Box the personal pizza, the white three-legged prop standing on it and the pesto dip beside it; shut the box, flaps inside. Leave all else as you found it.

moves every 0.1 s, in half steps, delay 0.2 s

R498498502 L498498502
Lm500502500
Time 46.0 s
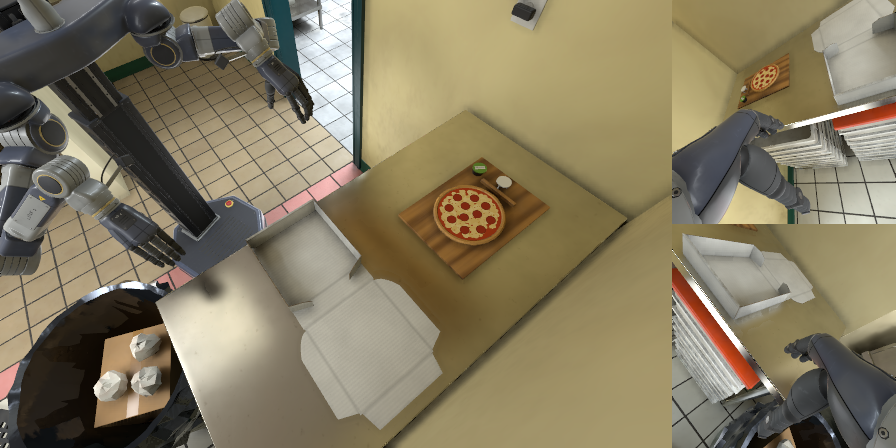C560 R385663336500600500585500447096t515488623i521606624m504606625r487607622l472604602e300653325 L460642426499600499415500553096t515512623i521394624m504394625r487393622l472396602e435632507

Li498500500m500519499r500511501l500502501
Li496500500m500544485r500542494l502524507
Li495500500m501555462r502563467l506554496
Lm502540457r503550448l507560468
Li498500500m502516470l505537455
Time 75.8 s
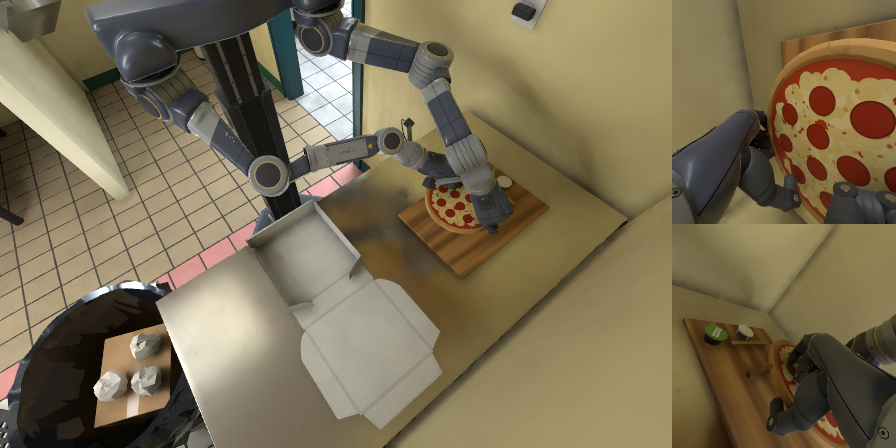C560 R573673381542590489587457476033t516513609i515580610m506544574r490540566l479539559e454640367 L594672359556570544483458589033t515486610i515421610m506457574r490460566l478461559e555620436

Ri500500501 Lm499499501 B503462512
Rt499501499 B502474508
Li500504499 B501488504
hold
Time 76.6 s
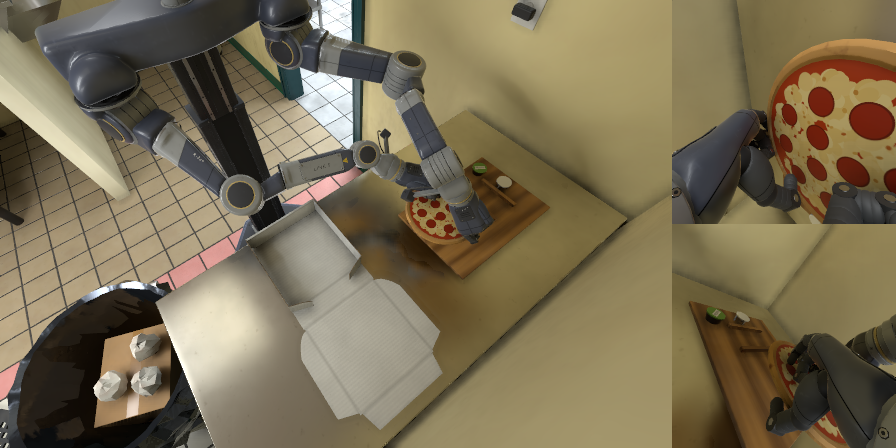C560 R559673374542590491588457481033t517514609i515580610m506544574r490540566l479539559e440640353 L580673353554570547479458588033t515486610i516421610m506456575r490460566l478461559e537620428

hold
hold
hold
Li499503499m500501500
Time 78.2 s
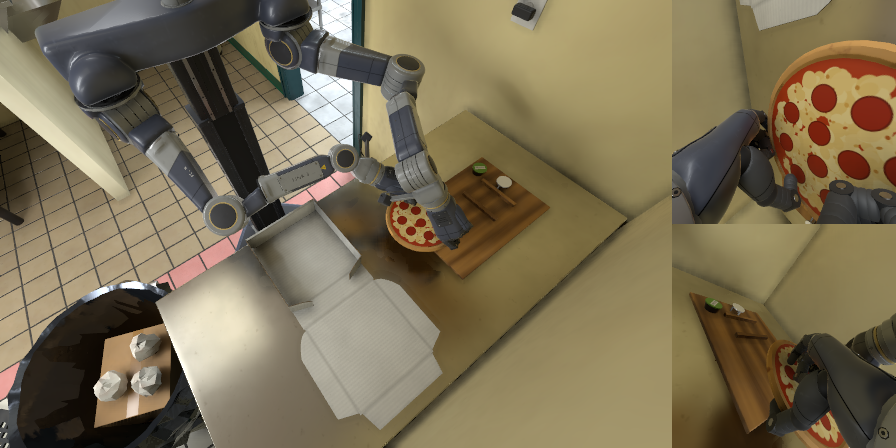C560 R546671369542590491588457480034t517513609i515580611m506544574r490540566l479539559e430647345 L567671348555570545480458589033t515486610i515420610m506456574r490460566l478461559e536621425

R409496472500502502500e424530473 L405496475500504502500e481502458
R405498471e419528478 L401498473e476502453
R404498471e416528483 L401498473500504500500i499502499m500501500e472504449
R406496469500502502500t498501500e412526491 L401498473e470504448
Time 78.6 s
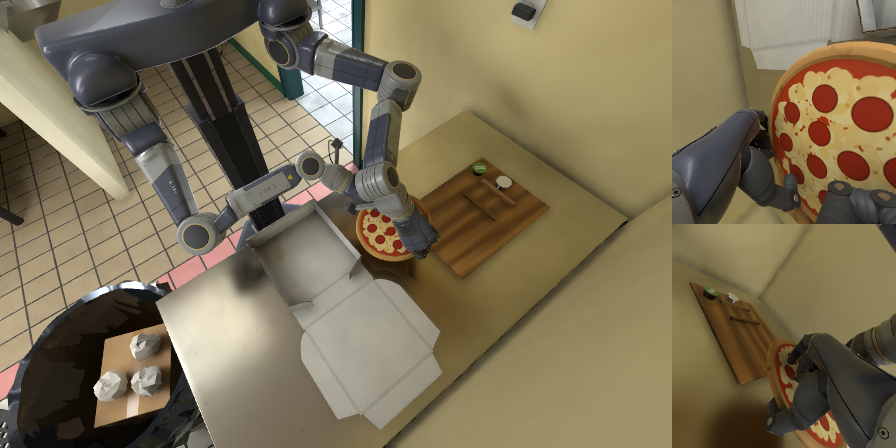C560 R524670363542590490588457478034t518513610i515580610m506544574r490540566l479539559e413654338 L544670341555570545482458589034t515486610i515419611m506456574r490460566l478461559e533620417

R406498469e411524497 L401498473e463502445
R405498471500502502500e407520500 L401500473500504500500e459502444
R405498471e404516506 L401500473e455502445
R407498472t497501499e401510509 L401498473i499502498m500500499e450502447
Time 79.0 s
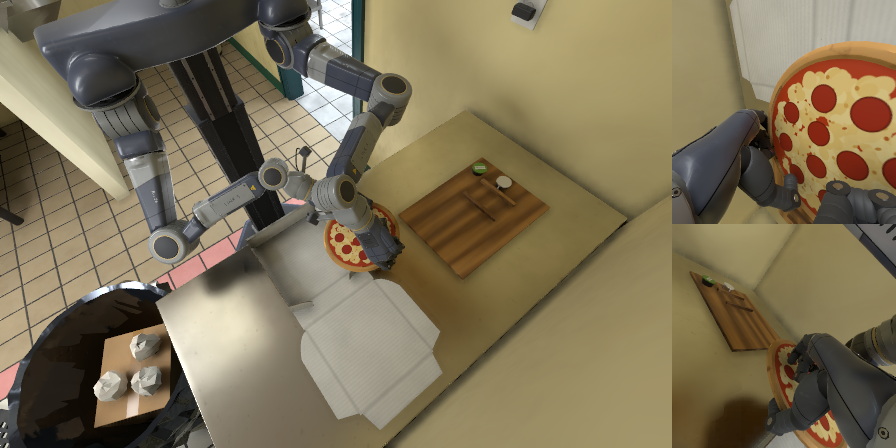C560 R503670356542590489587457477034t518513610i515580610m506544574r490540566l479539559e393661336 L523670335556570544483458589034t515486610i515419611m506457575r490460566l478461559e526621406

R407498472502502502500e399502511 L401498473498504500500i499503498e446500446
R409500472t497502499e398490513 L405500473e443500452
R421508476500502502500e404484516 L417510477e446504458
R438522481e420484517 L434522482500504502500
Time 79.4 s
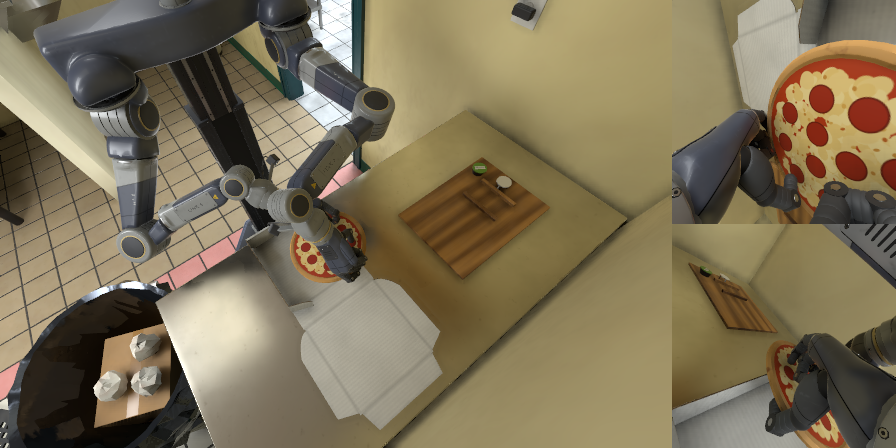C560 R485670350541590489587457475034t517513609i515580610m506544574r490540566l479539559e371664340 L505670329557570543484458589034t516486610i515419610m507456574r490460566l478461559e515621394

R465542490e444492519 L463542492m499501499
R489556496 L488558500
R500560500 L499560504
R502554500 L501554504i499504499
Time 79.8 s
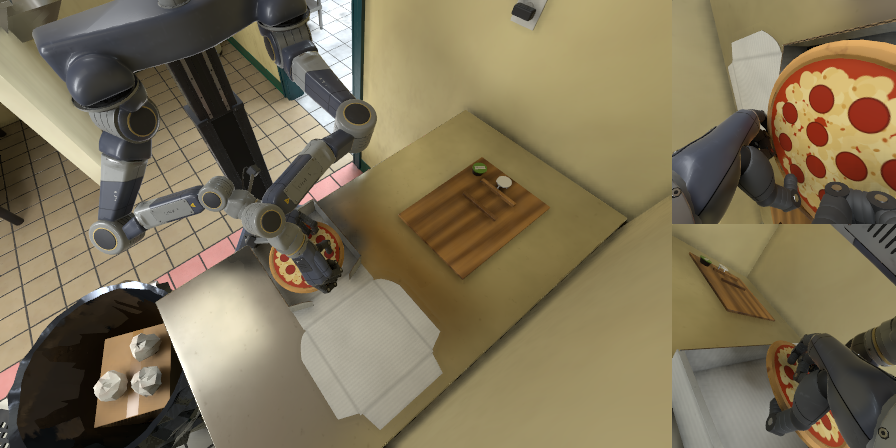C560 R471677346541590488587457474033t517513609i515580610m506544574r490540566l479539559e353662345 L491677324558570543485457589034t516486610i515419610m506456574r490460566l478461559e506623387

R500542502 L497542504
R500528502t498501500 L497528504
R500512502 L498514502
hold
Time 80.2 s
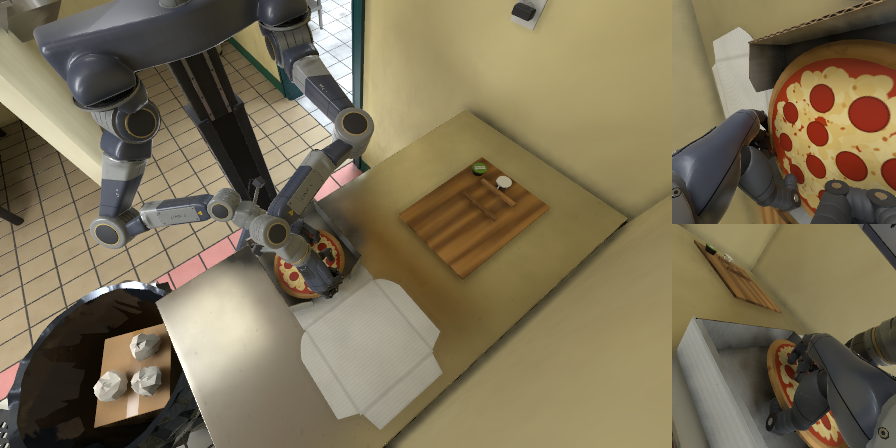C560 R471687346541591488587458474033t517513609i515580610m506544574r490540566l479539559e350664350 L491687324557570543485457589033t516486610i515420610m506457574r490460566l478461559e504629388

Lm500500501
hold
Rt497498505i500504507 Lm500499501
R499496504501498504500t497492514i500507515 Li499503499
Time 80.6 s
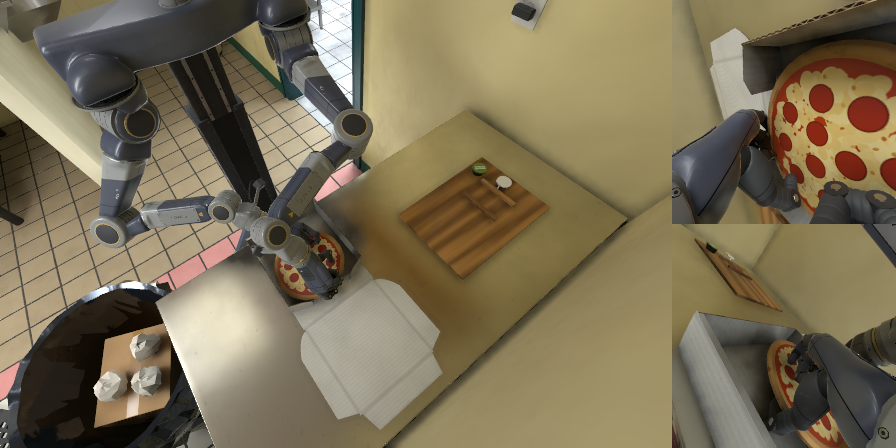C560 R471689346541591488587458474033t517514609i515580610m506544574r490540566l479539559e350664351 L491689324558570542486458589033t515486610i515420610m506457574r490460566l478461559e503630388

R499492506503498507500t498492515i500506513
R499492508503500509500t500497509
R501498508502500511500t503497503i500502501
R501500508502498511500t501497500i500502501
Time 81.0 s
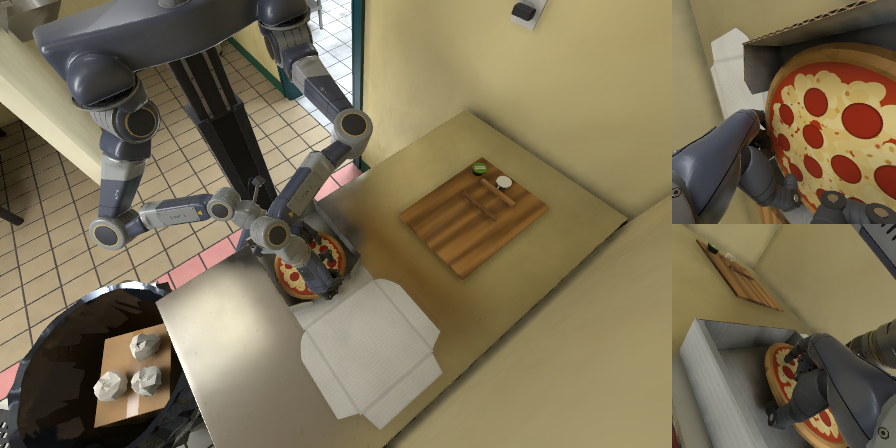C560 R471687347538592490588461474041t515510623i515588624m506544574r490540566l479539559e351664349 L491689324558570542485458590034t515486610i515418610m506456575r490460566l478461559e503630388

R501496508501498508500t501498499
R498498510501498508500t502496499
R496498510503498509500t502497499 Li499504500
R493486505501500504500
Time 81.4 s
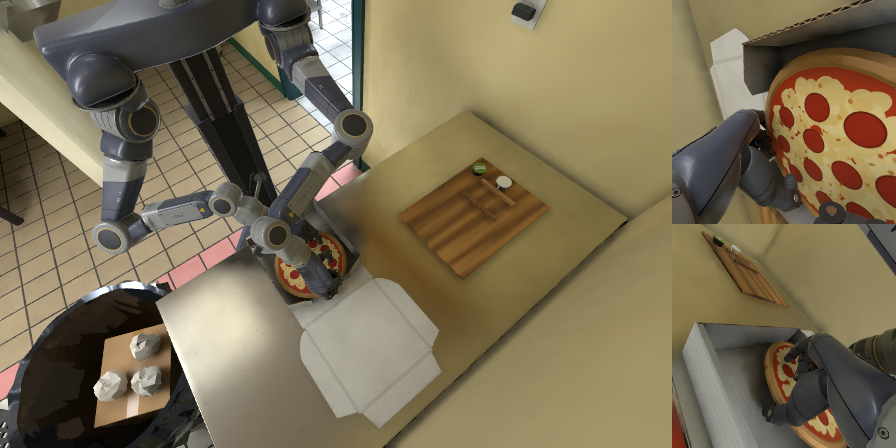C560 R470687348531595491591468474045t518507624i515591626m506544574r490540566l479539559e354663346 L491690324558570542486458589034t515486610i515419610m506457574r490460566l478461559e503630388

R488470500 Li499503499
R473454493t498501500 Li499502499
R465450492t497500501 Li499501499
R476470498t496499501
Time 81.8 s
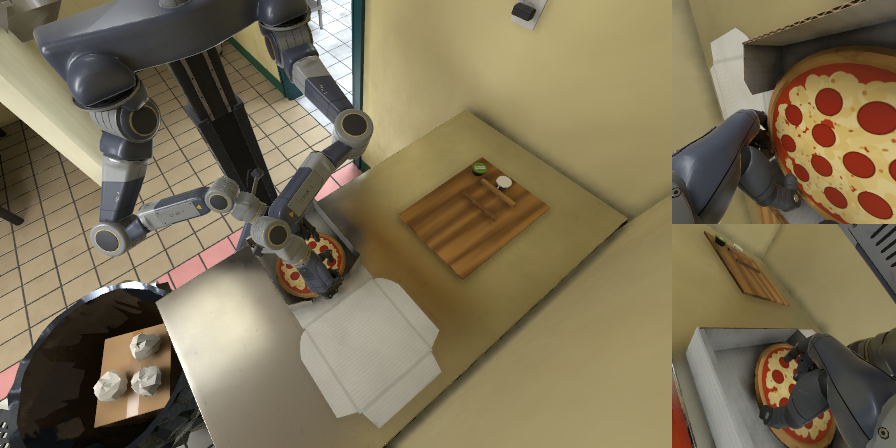C560 R468682348529595492592470474048t520504623i515591626m506544574r490540566l479539559e355662343 L491689324558570542486458589032t515487610i515422610m506456574r490460566l478461559e504630388

R492490501 Li499500499
Rt498500500
Li499500499
hold
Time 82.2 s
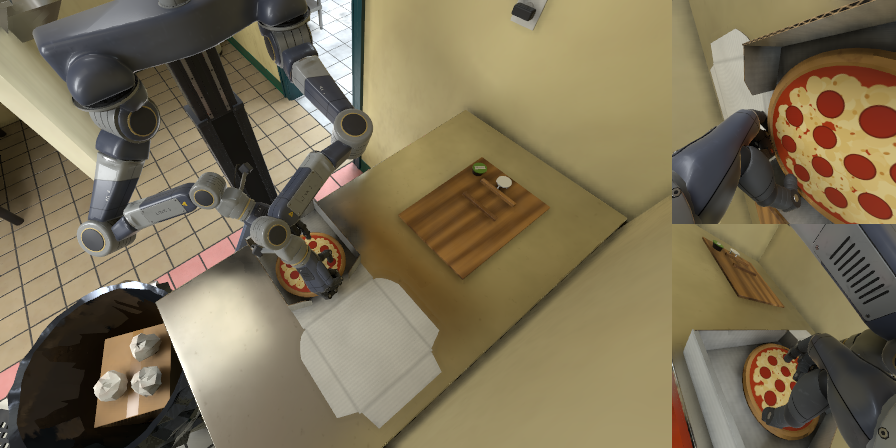C560 R463677347529595492592470474049t516503624i515591626m506544574r490540566l479539559e351658341 L491689324558570542486458590033t515487610i515421610m506456574r490460566l478461559e504630388

Li499500499
R501498504
hold
R502500502
hold
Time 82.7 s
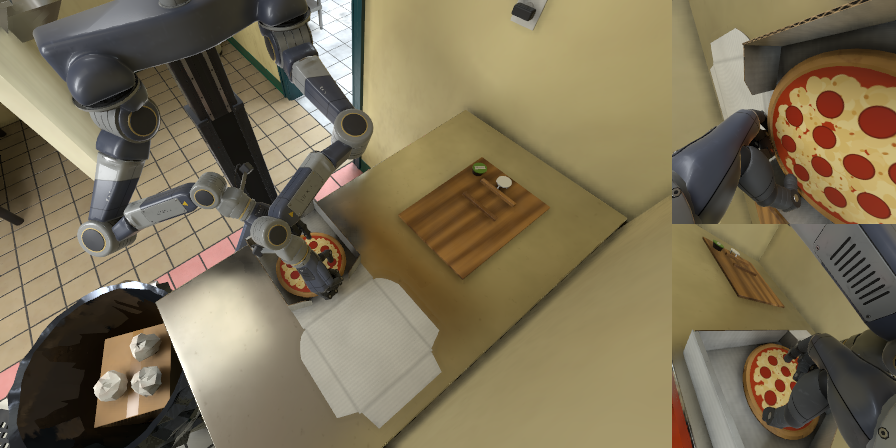C560 R464677347528596492592470474048t515503624i515591626m506544574r490540566l479539559e351658341 L491689324558570542486458590033t515487610i515420610m506456574r490460566l478461559e504630388

hold
R494496501 L499498504498498500500t500501501i499499501
R465480492 L497492506495492507500t500505508i498490513
R435468489 L493488507489486514500t500512514i498484515
R420474506 L491486507487482516500t500511512i500491511
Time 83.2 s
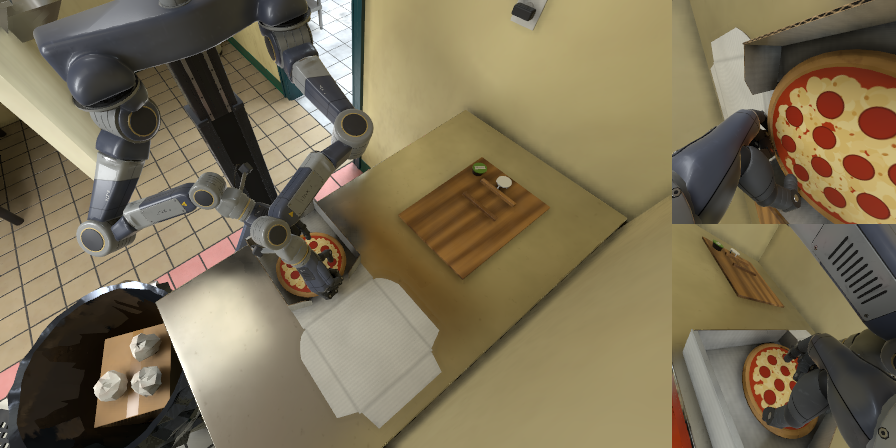C560 R462676346529596492592470474048t515503624i515591626m506544574r490540566l479539559e351658341 L491689324557571542485458590035t515487610i515419612m506456575r490460566l478461559e504630388

R420488527 L492492509487482516500t500508506i502496504e516502511
R440506530 L495494507487482516500t501502501i503499501
R461520524 L495492507487482518500t500501501i503500501
R481532515 L495494507487482518500i502500500
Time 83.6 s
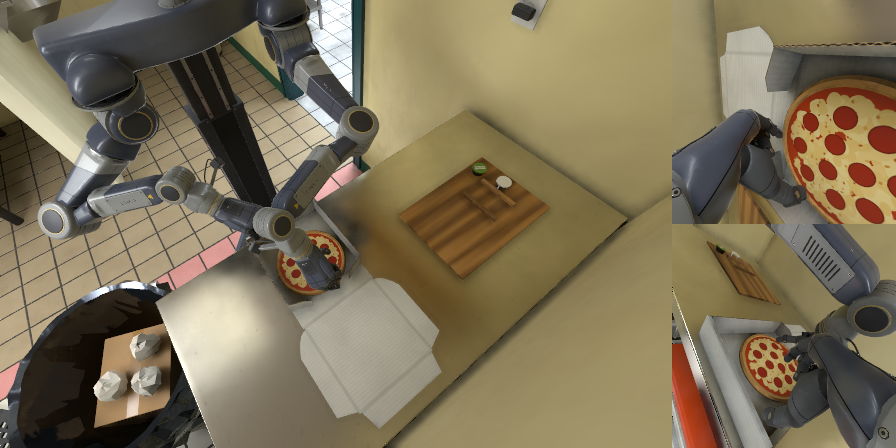C560 R445672348529595492592470474048t515503624i515591626m506544574r490540566l479539559e333648348 L488687325542581541478465591053t516500624i514408627m506456575r490460566l478461559e507630391

R494536509 L496496510487482516500t499501500i501500500
R499524504 L498498510489482516500
L499498508489482516500
L499500506487482516500i500501500
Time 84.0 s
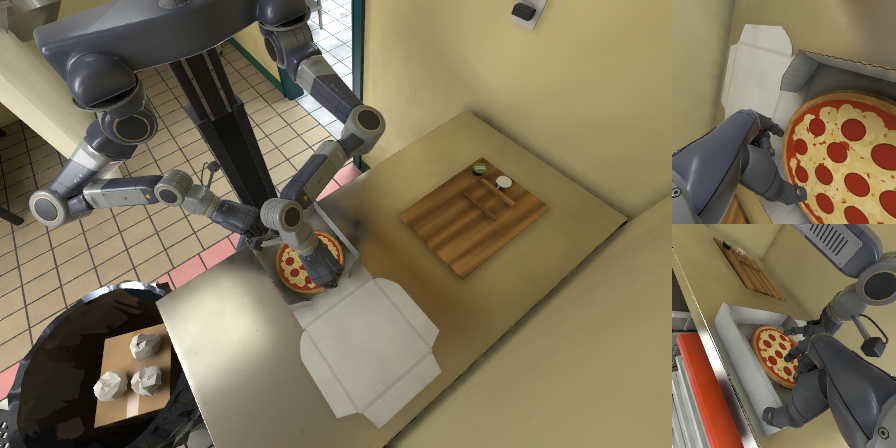C560 R442678350529595492592470474048t515503624i515591626m506544574r490540566l479539559e325646356 L487686326527588538470470591054t515500625i516406627m506456575r490460566l478461559e511633395

L497502504487484516500i500501499
L499502504492490511500
L499500504
hold
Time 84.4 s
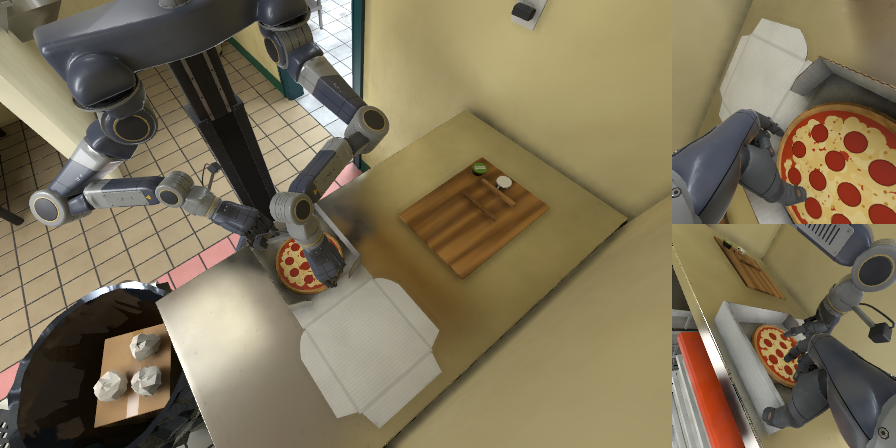C560 R442679350528596492592470474048t515503624i515591626m506544574r490540566l479539559e325646356 L485687327510594531461475588055t515501624i516406626m506456575r490460566l478461559e513637399

Li500502500
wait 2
L502500502
Li499502500
L501500504i499501500
hold
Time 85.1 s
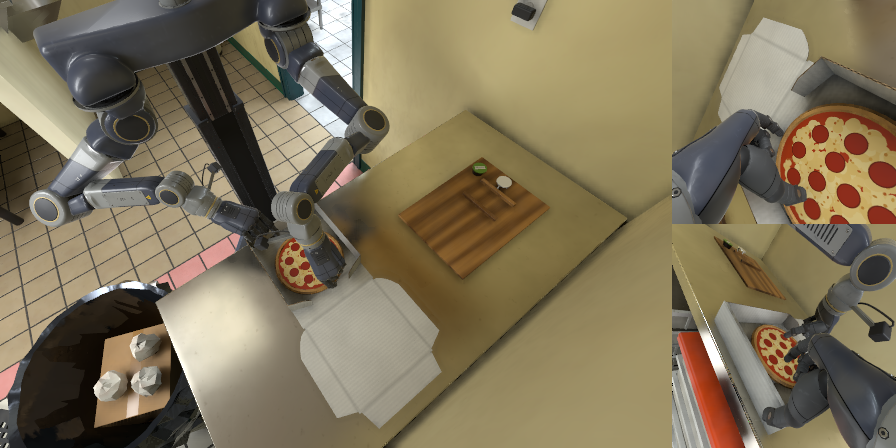C560 R442679350528596492592470474048t515503624i515591626m506544574r490540566l479539559e325646356 L485687327509595531460475588055t515501624i515406625m506456575r490460566l478461559e513638400

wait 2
R505500497 L510500502
R508500491 L518500503
L514498502i501500500
R502498500500502502500 L504498503i500499500
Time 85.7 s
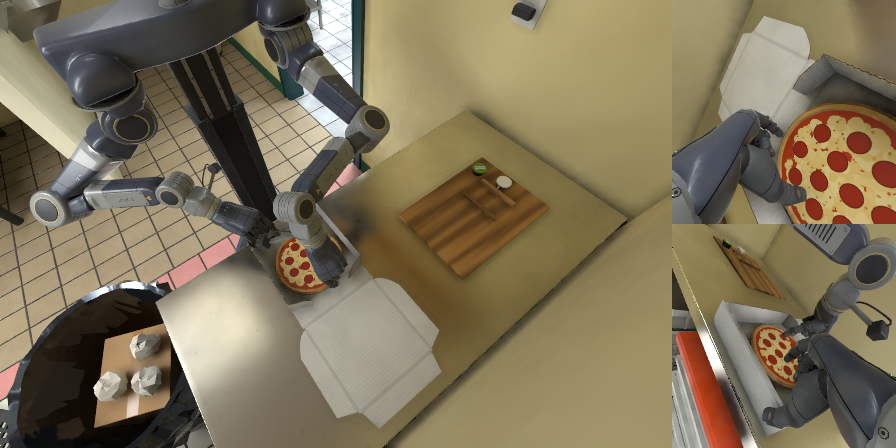C560 R442679349529596492592470474048t515503624i515591626m506544574r490540566l479539559e326646356 L487687327509595531460475588054t515501624i515407625m506456575r490460566l478461559e514638400

R500498502 L494498511i500499500
R500500502500500500500 L485498518e504498503
L482498519
L482500521
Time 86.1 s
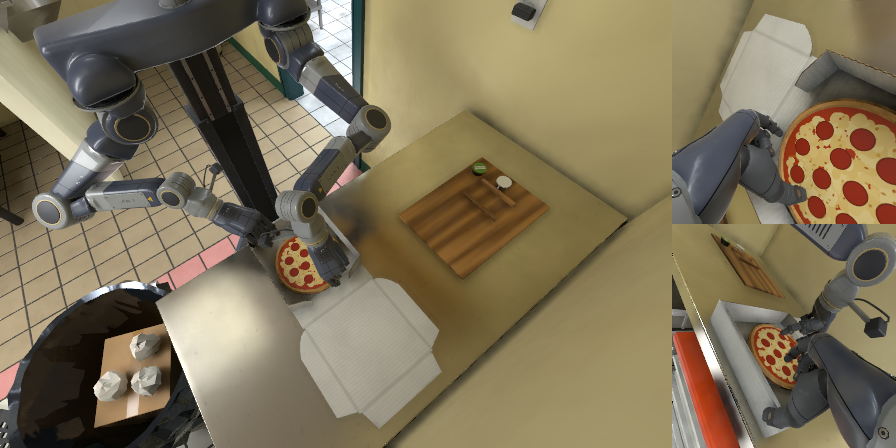C560 R443679349528596492592471473049t515503624i515591626m506544574r490540566l479539559e327647355 L487687328509595531460475588055t515501624i515406625m506456575r490460566l478461559e515638401

L480500521
L480498519
L488500512
R496494501t499500501 L497494506
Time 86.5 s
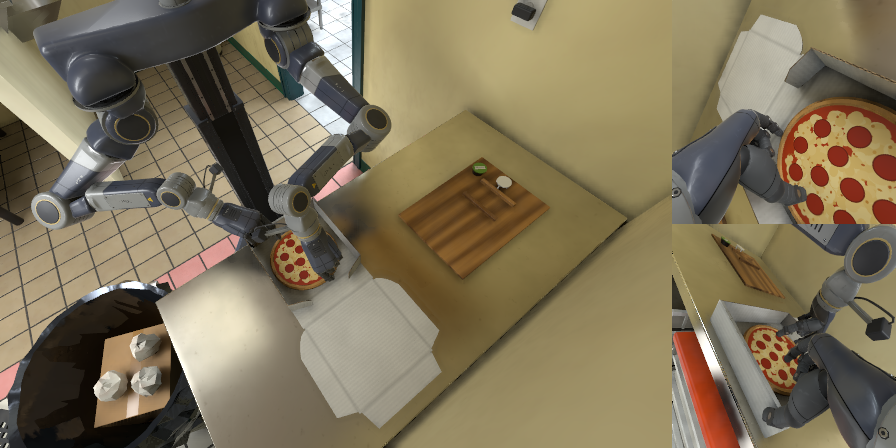C560 R443679349528596492592471473049t515503624i515591626m506544574r490540566l479539559e327647355 L483687331509595531460475588055t515501624i515405625m506456575r490460566l478461559e515639402

R475476492 L504466501
R454458482 L513438498498500500500
R443456466 L534434506492496499500e526474513
R441462451 L556446518484492499500e542486540
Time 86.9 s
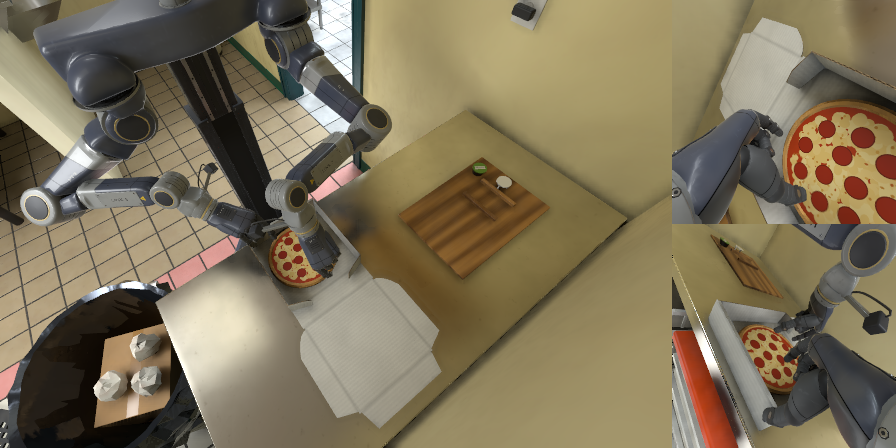C560 R439676347528596492592471473049t515503625i515591626m506544574r490540566l479539559e324643354 L483682332509595531460475588055t515501624i515406625m506456575r490460566l478461559e515638402

R451466445t500500499 L569458524480490501500e547500559
R459470444e498332489 L576466527478490500500e545508569
R470474436499502508500e522356477 L582468528476490500500e542510576
R484474426495504517500e537402464 L582468530476488500500e537514581
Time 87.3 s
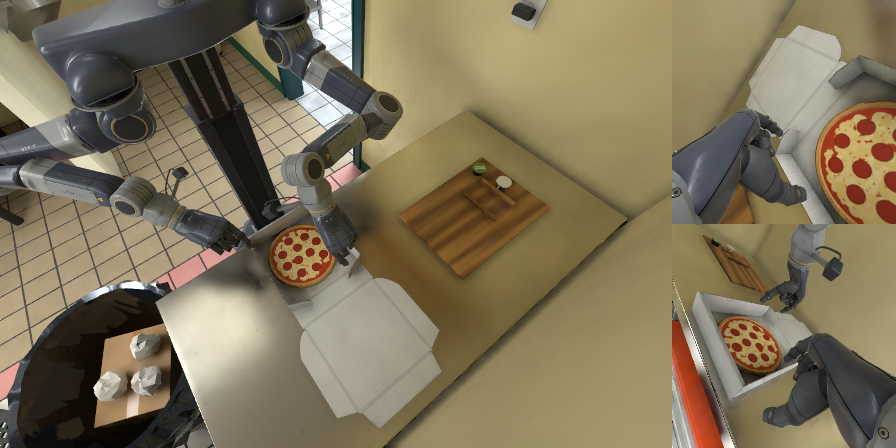C560 R427667336528596492592471474048t515503625i515591626m506544574r490540566l479539559e314611354 L495671335508598519455487588055t515501624i515406625m506456575r490460566l478461559e523635409

R503478423494506525500e541452448 L557476522482490501500e520510558
R516482420493508529500e542498436 L523490510
R521482416493508529500e550512432
R522482419495508530500e559508431
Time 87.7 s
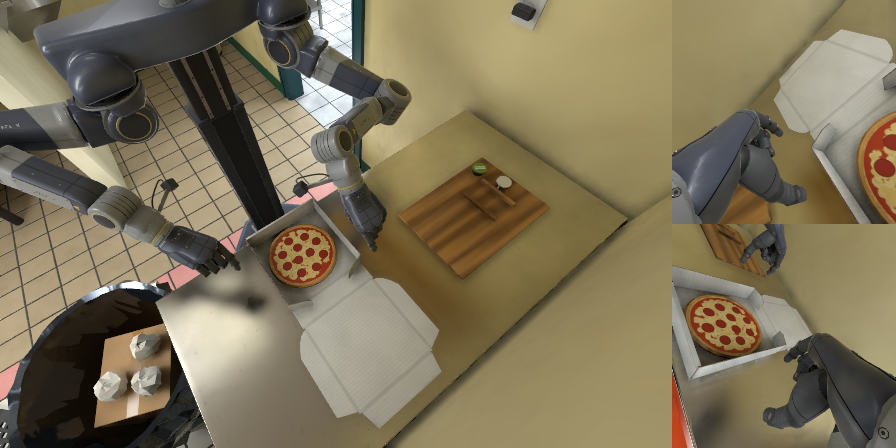C560 R425663319513598488595484471049t515503624i515591626m506544574r490540566l479539559e321587346 L510665340507600504449500586055t515501624i515406625m506456575r490460566l478461559e530637425

R516486444494506521500e547502451
R507492481496502510500
hold
hold
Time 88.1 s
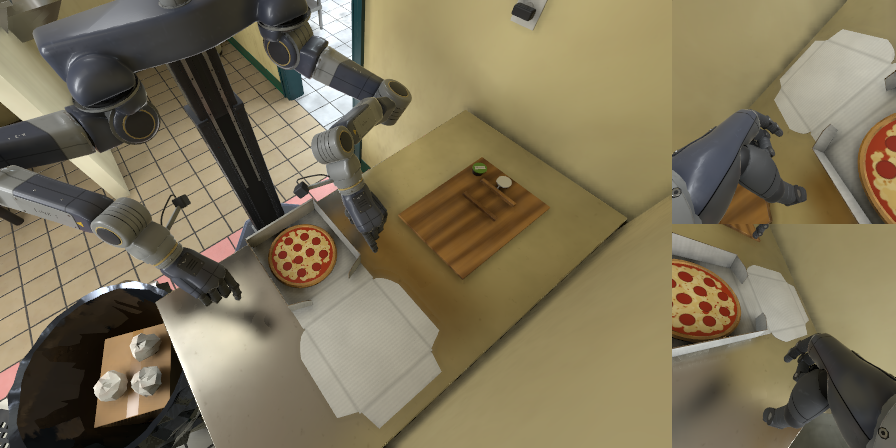C560 R429660304495599485595500467049t515503624i515591626m506544574r490540566l479539559e331589333 L510666339507600505449500586055t515501624i515406625m506456575r490460566l478461559e530637425

R497500504
hold
hold
R500500502 L500500498
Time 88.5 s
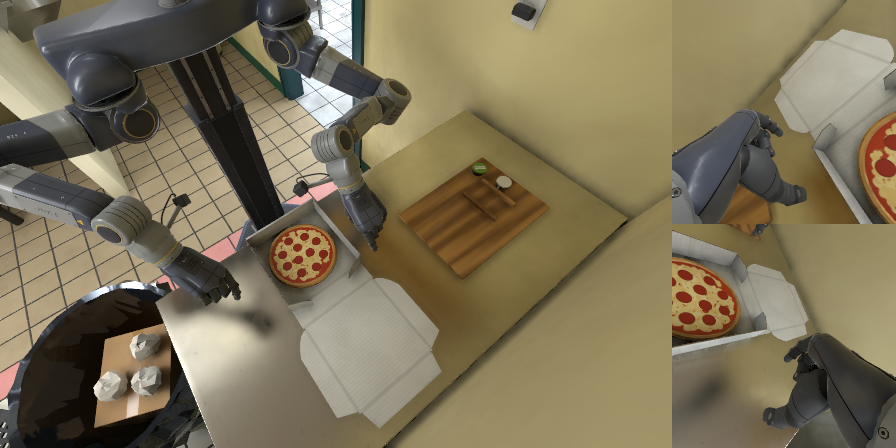C560 R428660304494598484595500467049t515503624i515591626m506544574r490540566l479539559e332589333 L509665340507600504449500586055t515501624i515406625m506456575r490460566l478461559e530637425

R500500502
hold
hold
hold
L502500502t500502500i502498500m500500506
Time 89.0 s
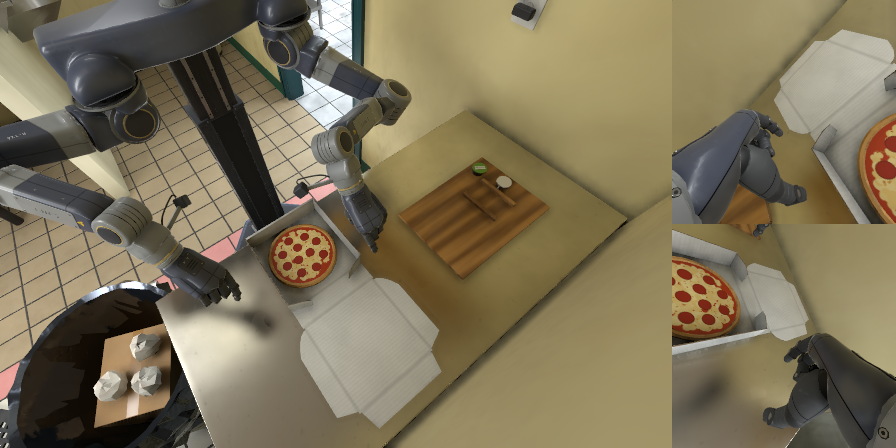C560 R428660304494598484595500467049t515503624i515591626m506544574r490540566l479539559e332589333 L509665339507600505449500586055t515501624i515406625m506456575r490460566l478461559e530637425

Lt500506500i505494500m499495525
Lt500509499i506494500m499471544
Lt500509499i506494500m500448541
Li504495500m501449523
Li503496499m502466505
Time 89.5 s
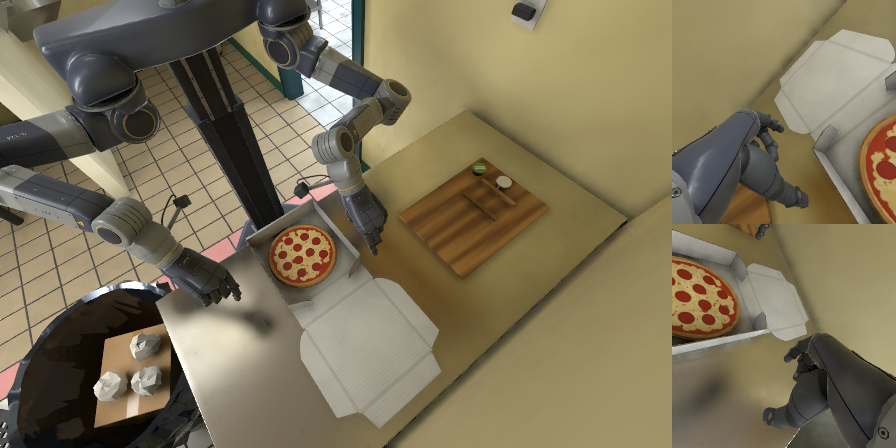C560 R428660304494598484595500467049t515503624i515591626m506544574r490540566l479539559e332589333 L510666339507600505449500586073t515508624i520399625m505441613r490460566l478461559e530637425

Lm501484500
hold
hold
L538500525500498500500t500488501i500507500m500509500
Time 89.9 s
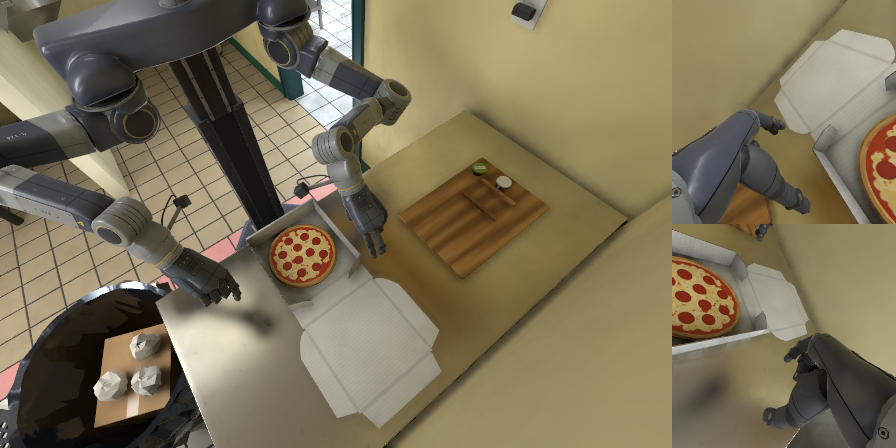C560 R428660304494598484595500467049t515503624i515591626m506544574r490540566l479539559e332589333 L510666339507600505449500586096t515512623i524397625m506395625r490460566l478461559e530637425

L575500548498494500500t500484501i500511500m500512499
L592500553498488502500t500486501i500511500m500511500e516508574
L593502549498486502500t500488500i500511500m500512500e511504567
L593504547498486502500t500494500i500510500m500512500e506504562
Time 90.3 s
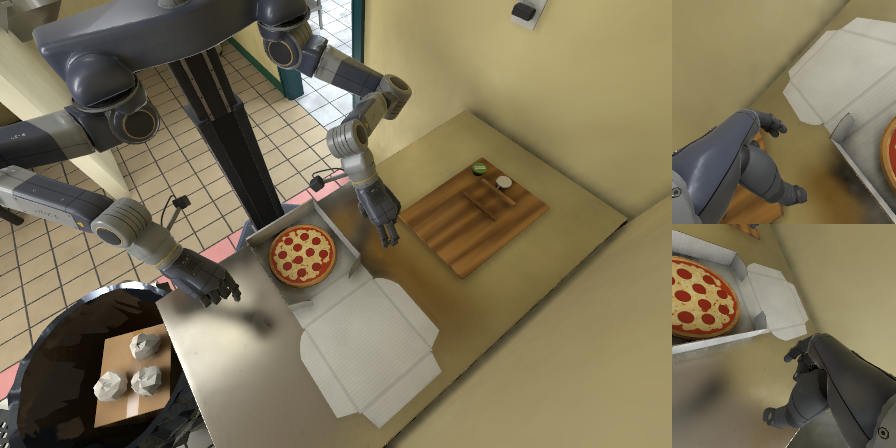C560 R428660304494598484595500467049t515503624i515591626m506544574r490540566l479539559e332589333 L520666345507600504446501584079t515499624i524406626m506404625r490460566l478461559e532639432

L591504546500486502500t500494500i500504500m500505500e502506557
L589502546500486502500i500503500m500505500e502502549
L591502546498484502500t500492500i500503500e500500545
L591500546498484502500t500499500i500502500e499500540
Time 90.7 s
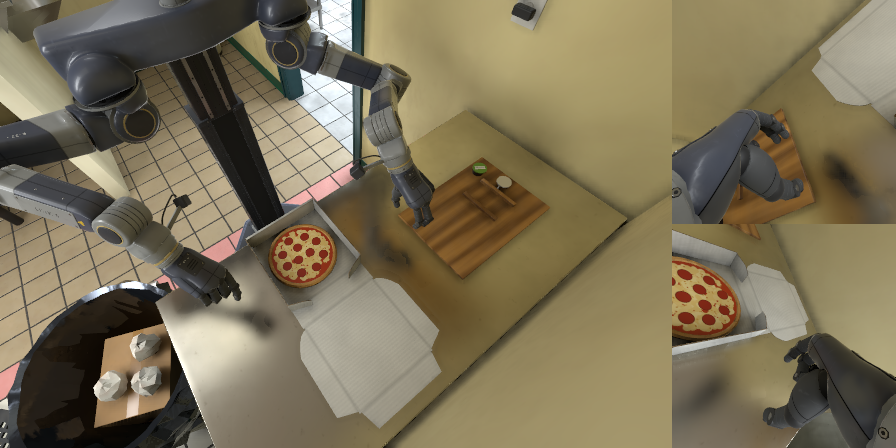C560 R429660304494598484595500467049t515503624i515591626m506544574r490540566l479539559e332589333 L541667355505600504437500578060t515490624i524415626m506415625r490460566l478461559e533640447

L592500544498486500500t500493499i500504499m500504499r500500499e498498534
L592502544498486500500t500503500i500500499m500500499r500500501e499496530
L591502546498486502500i500499500m500499500e500494524
L589502546498486502500e501494518
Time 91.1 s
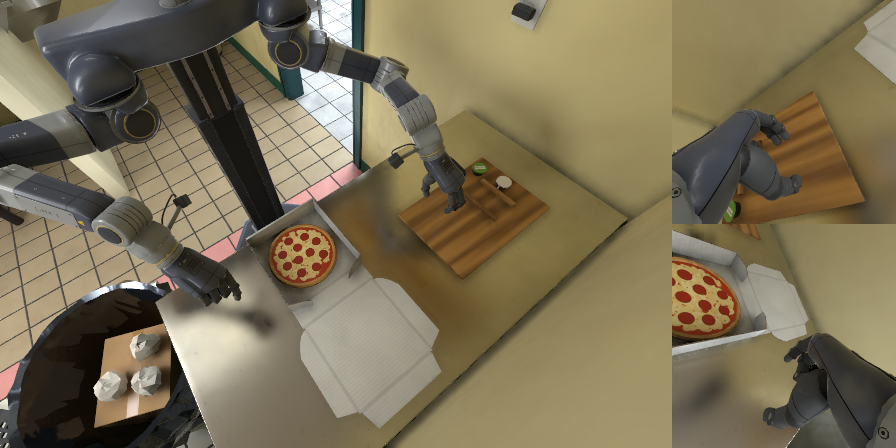C560 R429660304494598484595500467049t515503624i515591626m506544574r490540566l479539559e332589333 L562667365503600503428501570050t515484624i524420625m506419625r490460565l478461559e533640456

L590502544498486500500e502492513
L591500546498486500500e503490509
L589500546498486502500r500500499e506486503
L589502546498484502500e509484497
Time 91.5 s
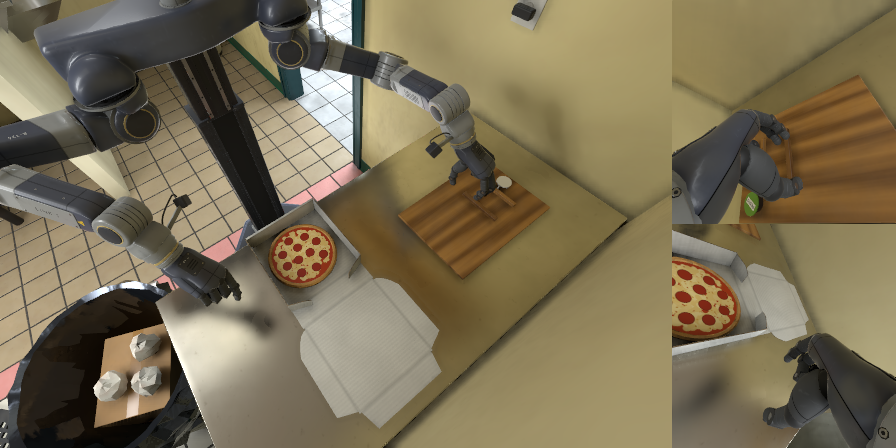C560 R429660304494598484595500467049t515503624i515591626m506544574r490540566l479539559e332589333 L582668375502600502421501562056t515489624i524418625m506418625r490460567l478461559e533639461

L590502544498484500500e510482492
L586506541498486500500e509484485
L579512538498490500500e509484481
L568524530500494500500
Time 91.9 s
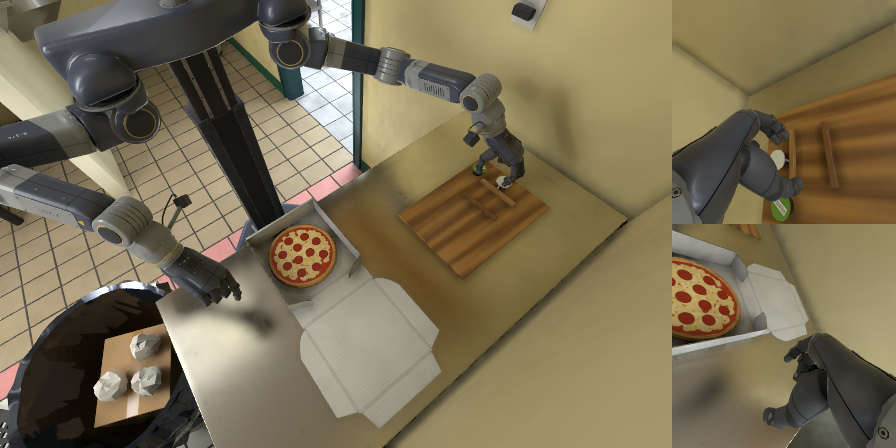C560 R429660304494598484595500467049t515503624i515591626m506544574r490540566l479539559e332589333 L600669384500600500415500553056t515489625i524418625m506418625r490460566l478461559e535635461

L553532521
L529522511
hold
hold
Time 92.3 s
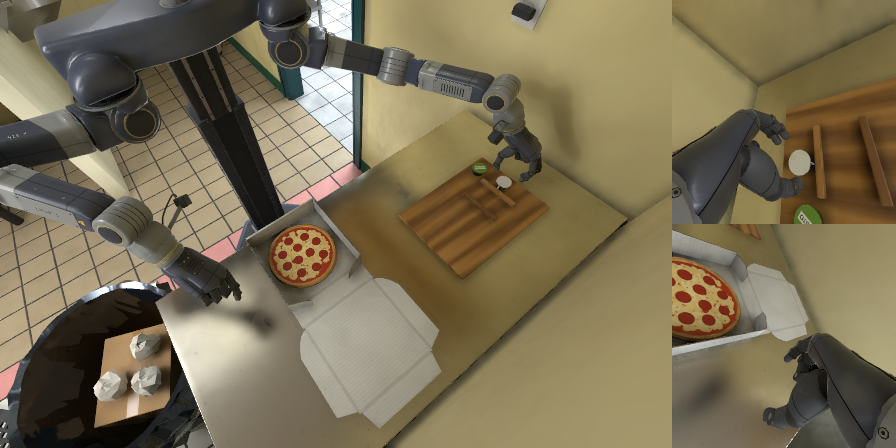C560 R429660304494598484595500467049t515503624i515591626m506544574r490540566l479539559e332589333 L617675391499600500413499549056t515489625i524418625m506418625r490460566l478461559e536632456

hold
L498498502
hold
hold
L496496499
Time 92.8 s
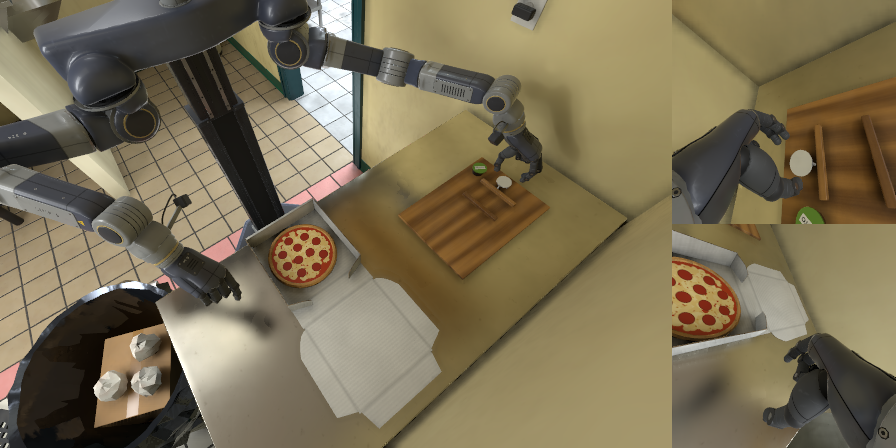C560 R429660304494598484595500467049t515503624i515591626m506544574r490540566l479539559e332589333 L617675391500600500413500549056t515489625i524418625m506418625r490460566l478461559e536633456

L496496501
hold
hold
hold
L498518502
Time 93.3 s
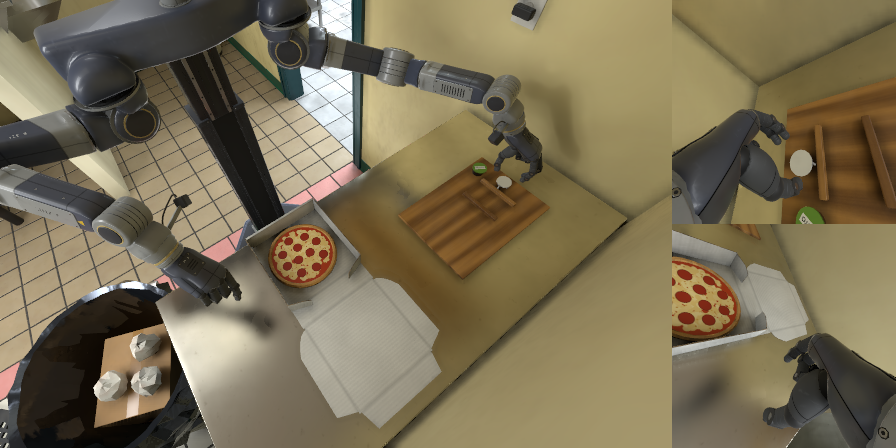C560 R429660304494598484595500467049t515503624i515591626m506544574r490540566l479539559e332589333 L617675391500600500413500549056t515489625i524418625m506418625r490460566l478461559e536633456

L499538504
L499544504
L498536502
L498518500
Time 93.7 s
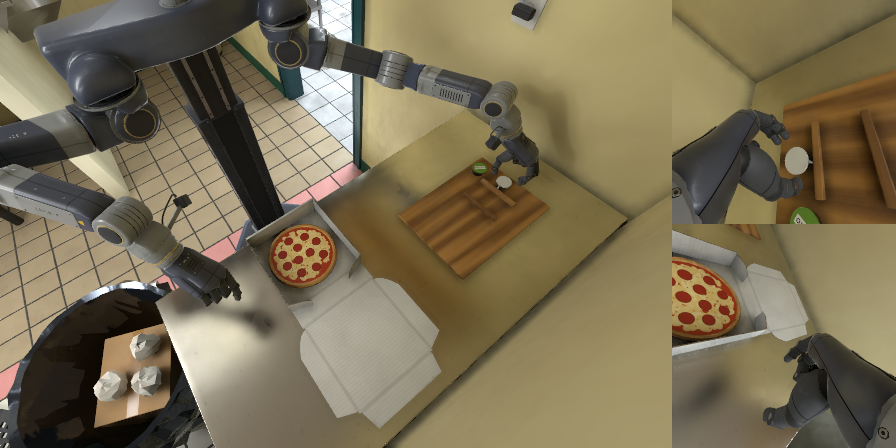C560 R429660304494598484595500467049t515503624i515591626m506544574r490540566l479539559e332589333 L617681392500600500413500549056t515489625i524418625m506418625r490460566l478461559e535634456

hold
L498498502
hold
Lt500496500i500504500m500504500
Lt500495500i500505500m500505500
Lt500495500i500505500m500505500
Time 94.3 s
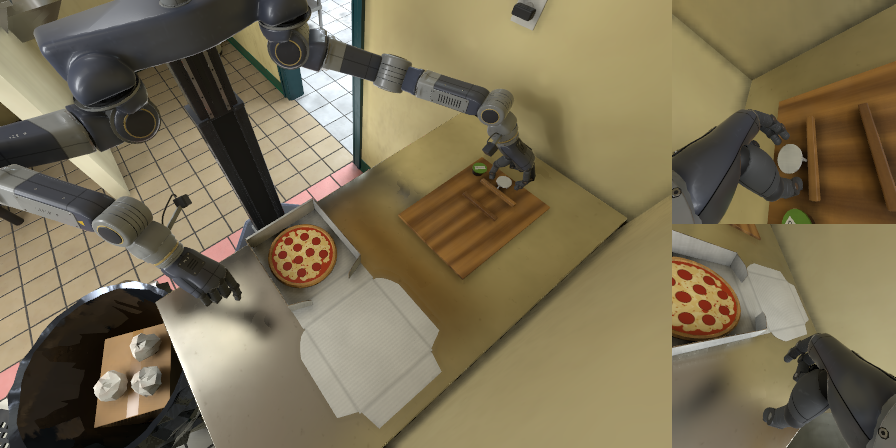C560 R429660304494598484595500467049t515503624i515591626m506544574r490540566l479539559e332589333 L617684392500600500413500549056t515489625i524418625m506418625r490460566l478461559e535637455

Lt500496500i500505500m500505500
Lt500496500i500505500m500505500
Lt500496500i500505500m500505500
Lt500496500i500505500m500505500
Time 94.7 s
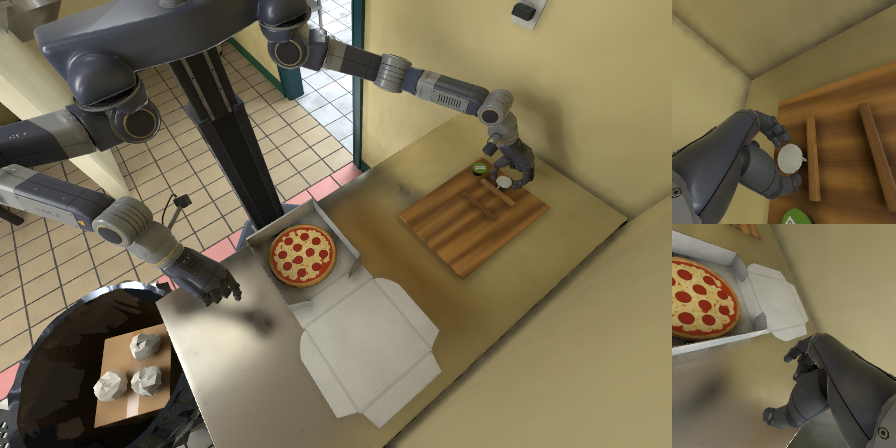C560 R429660304494598484595500467049t515503624i515591626m506544574r490540566l479539559e332589333 L617684392500600500413500549045t515484625i524424625m506424625r490460566l478461559e535637455

Lt500495500i500505500m500504500
Lt500499500i500501500m500499500
Lt500498500m500499500r500500499l500500499
L498494502
L494472501t500496499i500502499m500502499r500500498l501500498
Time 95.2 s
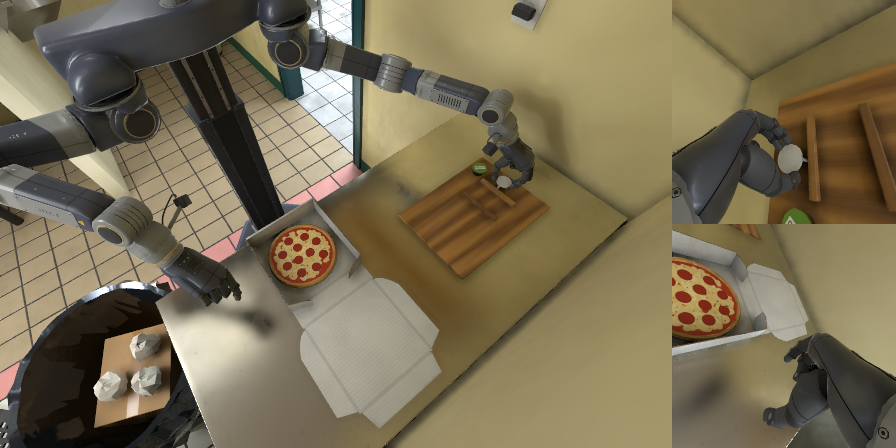C560 R429660304494598484595500467049t515503624i515591626m506544574r490540566l479539559e332589333 L617684392500600500413500549037t515481625i524429626m506429625r490460566l478461559e535637455

L484448497e506482513
L456444486m500502500e502488525
L427454477i499502500
L409464472500500500500t501497500
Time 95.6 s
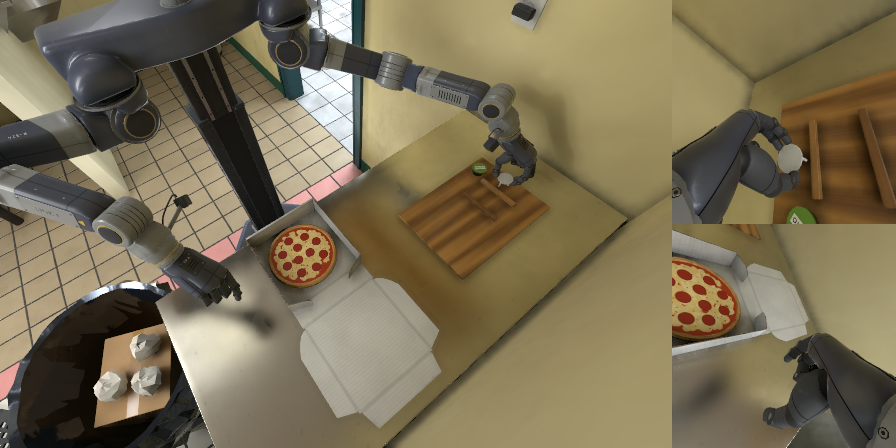C560 R429660304494598484595500467049t515503624i515591626m506544574r490540566l479539559e332589333 L616680391500600500413500549037t515480625i524428625m506428625r490460564l479461558e535635457

L404470469
L400480466500504500500e492512513
L400488468500510500500
L398494468500512502500
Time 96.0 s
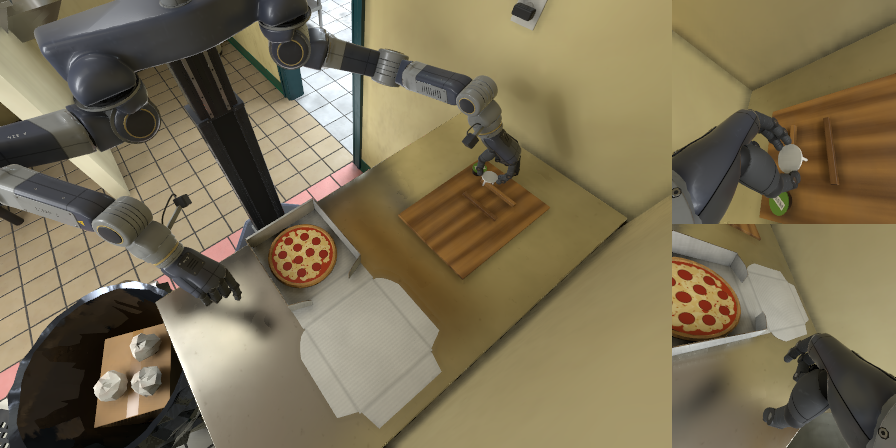C560 R429660304494598484595500467049t515503624i515591626m506544574r490540566l479539559e332589333 L598670385501600500413501549037t515481625i523428625m506429625r490460564l479461557e533637462

L398498466500512502500
L398498466500512502500e495512491
L396498466500512502500e498508487
L398500466500512502500e497510481
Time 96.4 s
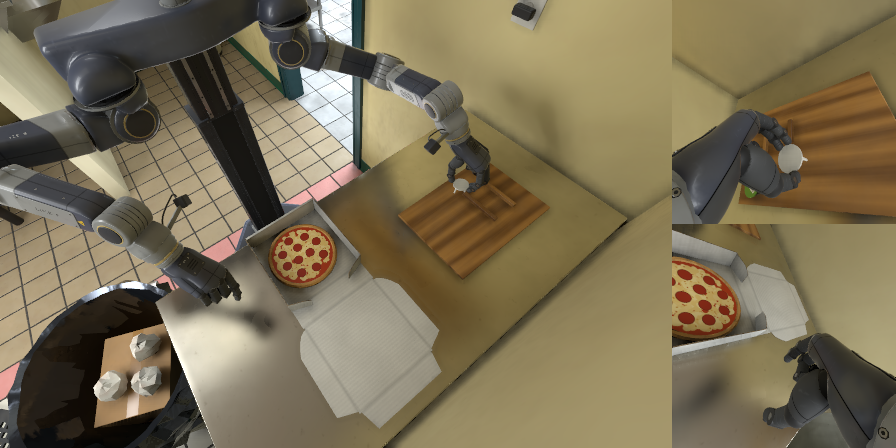C560 R429660304494598484595500467049t515503624i515591626m506544574r490540566l479539559e332589333 L578668378501600499416501554037t515481625i523428625m506429625r490460564l479461557e531642464

L398500466502514500500e499510473
L400498468502512500500e502508468
L398498468500512502500e502508464
L398498468500512502500e501506458
